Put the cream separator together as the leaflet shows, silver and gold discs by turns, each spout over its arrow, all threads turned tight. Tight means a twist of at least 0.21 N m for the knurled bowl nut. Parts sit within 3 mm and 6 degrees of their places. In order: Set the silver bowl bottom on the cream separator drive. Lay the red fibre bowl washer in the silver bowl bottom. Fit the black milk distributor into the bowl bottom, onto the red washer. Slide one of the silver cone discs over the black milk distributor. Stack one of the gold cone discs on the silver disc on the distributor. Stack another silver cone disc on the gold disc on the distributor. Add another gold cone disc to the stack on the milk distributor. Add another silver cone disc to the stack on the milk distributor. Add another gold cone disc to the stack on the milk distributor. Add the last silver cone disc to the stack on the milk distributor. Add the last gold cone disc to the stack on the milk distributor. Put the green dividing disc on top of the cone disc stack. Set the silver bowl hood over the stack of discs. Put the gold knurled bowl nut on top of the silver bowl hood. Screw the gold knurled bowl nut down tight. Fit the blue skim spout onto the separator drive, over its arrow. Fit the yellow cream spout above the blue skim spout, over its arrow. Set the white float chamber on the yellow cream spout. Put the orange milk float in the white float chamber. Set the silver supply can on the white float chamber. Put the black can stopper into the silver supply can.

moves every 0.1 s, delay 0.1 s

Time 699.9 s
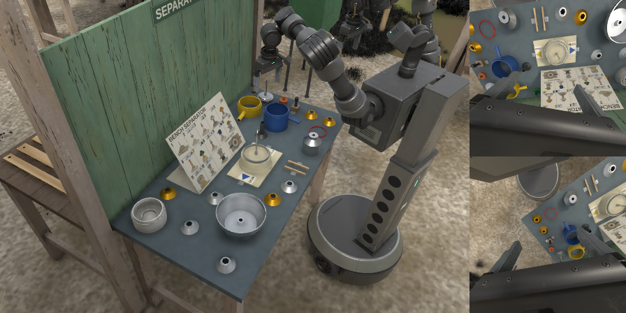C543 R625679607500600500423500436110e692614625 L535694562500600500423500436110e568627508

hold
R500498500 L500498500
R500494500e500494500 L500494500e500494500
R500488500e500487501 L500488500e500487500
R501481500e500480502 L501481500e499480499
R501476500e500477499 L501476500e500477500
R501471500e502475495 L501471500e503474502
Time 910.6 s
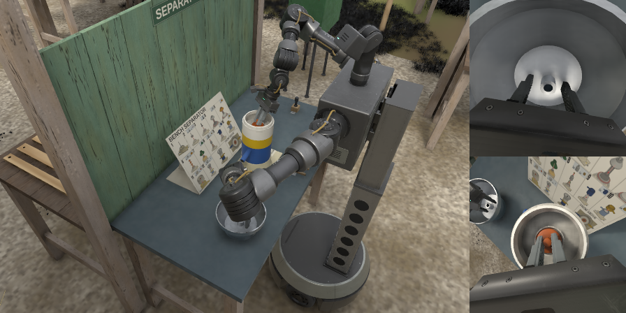C543 R526734551462591480458502591015e565648620 L507793461500600500582500442056e505692408

hold
hold
R500500501500500500535 L500500501500500500460
L500500500500500500460
L500500500500500500460
L500500500500500500460
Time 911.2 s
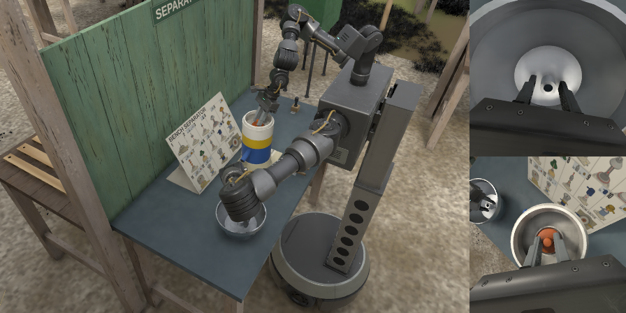C543 R526734551462591480458502591031e565648620 L507793461500600500582500442038e505692408

L500500500500500500470
hold
R500493500 L499493501
R501481501 L498480503
R504472507500499500500 L493465508
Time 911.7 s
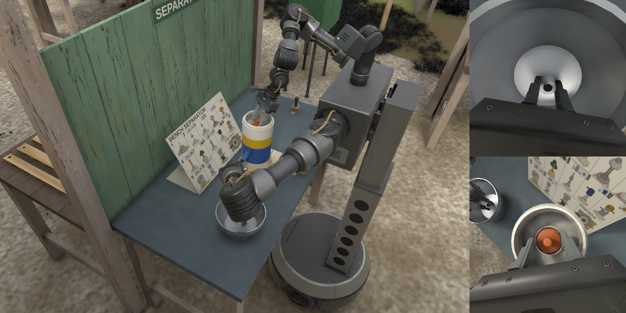C543 R526732551463591480458502591050e565647620 L507791461500600500582500442028e505692408

R511471518 L487452515500498500500
R518479532500497500500 L480446520499496500500
R524490544500495500500e533494545 L476446525499495500500e486473518
R528498552500494500500 L474447527499495500500e484465521
R530500554500494500500 L473448527500494500500e487458523
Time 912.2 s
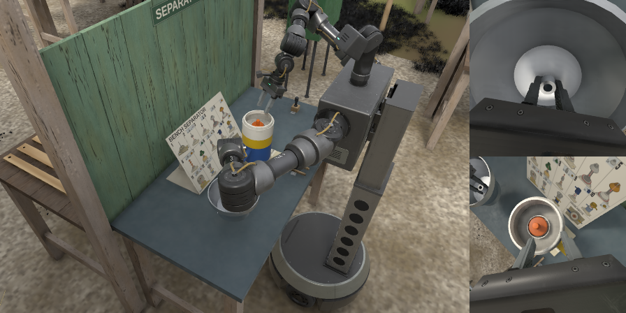C543 R533722564463591479454502589050e576641632 L499768469500600500585500447028e503683411

R530500553500493500500 L473449526500494501500e490454525
R530500552501493500500 L473449526500494501500e492456526
R530500553501493500500 L473450528500494500500e493456529
R530500553500494500500 L473451529500494500500e496456530
R530501553500494500500 L474452531500494500500e498455534
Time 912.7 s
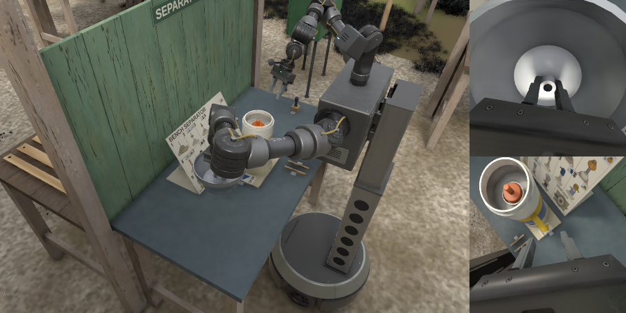C543 R548722590465590475444501583050e600646657 L486744482500600500590500456028e498663423

R530502553500493500500 L476452534500494501500e500456537
R530502553501493500500 L478454537500494501500e499462540
R529504552501493499500 L481458540500494501500e502463542
R529508551501494499500 L485465543500494500500e503466546
R528511551500493500500 L490471545500495500500e503472547
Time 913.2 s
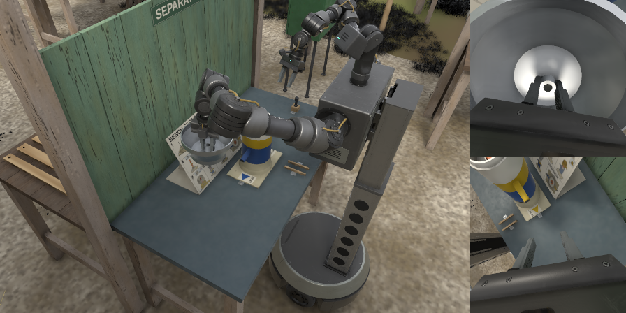C543 R562724615469591471435501576050e631656672 L475722500500600500594500465028e497643442

R528515551500493500500 L498480548500495500500e500483546
R528519550501493500500 L507489552500495501500e498490545
R527524548501494500500 L518496554500494500500e498493545
R525529545501494500500 L528499551500494500500e500495541
R524536542501493500500 L538500546501494500500e502496535
